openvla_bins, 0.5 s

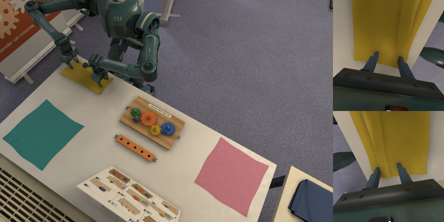R -594 -300 1369, -5 42 91, -50 77 -39, 46. L -392 -182 1325, -6 41 91, 50 -78 39, 53. Base. Camera 1955, 6 -43 -90

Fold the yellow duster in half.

128 124 119 125 126 129 84 129 123 120 125 127 128 94 128 128 128
